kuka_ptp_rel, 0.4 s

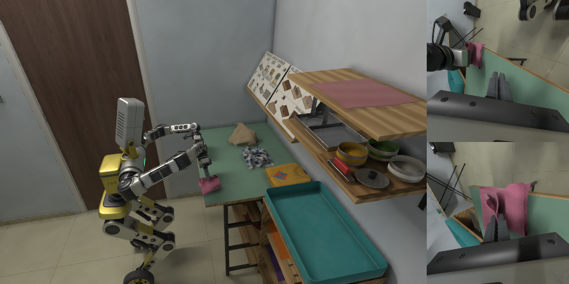R joints 107 -10 -116 67 96 -107 58, 474 -37 829, 12 -65 -75, -14 74 -66, 3. L joints 59 62 -51 95 123 -78 26, 448 205 849, 0 -79 -62, 0 62 -79, 3. Torso joints 236. Base. Camera 359 -1208 1826, 12 84 -53, 99 -17 -5

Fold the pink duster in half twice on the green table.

R: PTP_REL {A1 -1.43, A2 -3.27, A3 -1.26, A4 -2.86, A5 -0.82, A6 -1.12, A7 -0.03}
R: GRIP(5.9)
L: PTP_REL {A1 0.03, A2 0.08, A3 0.05, A4 -0.21, A5 0.10, A6 -0.19, A7 -0.19}
L: GRIP(6.5)
